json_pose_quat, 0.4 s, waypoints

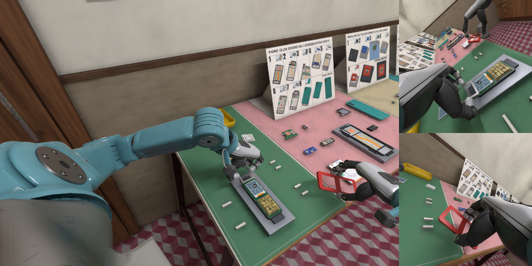R 631 6 58, 12 39 -91, 76 56 33, 45, tips 15 17 124, 21 76 125, 4 77 125. L 467 205 51, -2 -9 -100, -96 27 0, 23, tips 17 -21 107, 17 -72 108, 6 -45 63. Base. Camera 158 62 489, 51 55 -66, 73 -68 0
{"right": {"position": [0.631, 0.006, 0.058], "rotation": [0.031, -0.423, -0.882, -0.204], "gripper": 0.045, "thumb": [0.015, 0.017, 0.124], "index": [0.021, 0.076, 0.125], "middle": [0.004, 0.077, 0.125]}, "left": {"position": [0.467, 0.205, 0.051], "rotation": [0.038, 0.602, -0.797, 0.031], "gripper": 0.023, "thumb": [0.017, -0.021, 0.107], "index": [0.017, -0.072, 0.108], "middle": [0.006, -0.045, 0.063]}, "base": [0.000, 0.000, 0.000]}

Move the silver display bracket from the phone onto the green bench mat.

{"right": {"position": [0.631, 0.006, 0.057], "gripper": 0.030, "thumb": [0.015, 0.034, 0.121], "index": [0.020, 0.065, 0.123], "middle": [0.004, 0.070, 0.123]}, "left": {"position": [0.467, 0.263, 0.009], "rotation": [0.064, 0.601, -0.795, 0.050], "gripper": 0.008, "thumb": [0.017, -0.025, 0.105], "index": [0.018, -0.068, 0.106]}}
